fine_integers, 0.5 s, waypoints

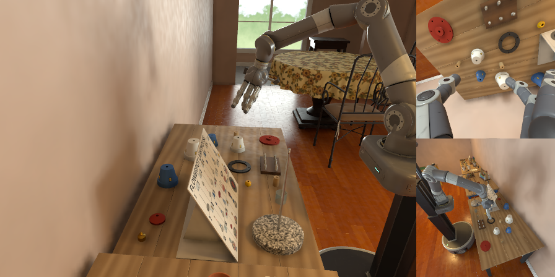R 559 -399 286, 21 -9 -97, 40 92 0, 99, tips 0 -68 176, 30 123 159, 0 55 178, -30 123 159. Base. Camera 656 989 759, 6 -90 -43, -100 -7 1
55911,-39882,28589,5896,28561,-665,9919,0,-6762,17628,3034,12259,15895,0,5487,17808,-3034,12259,15895,0,0,0

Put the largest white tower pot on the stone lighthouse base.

67809,-38030,24589,8811,26166,-1808,7972,0,-5852,17633,3034,12359,15795,0,4385,17806,-3034,12360,15794,1,0,1
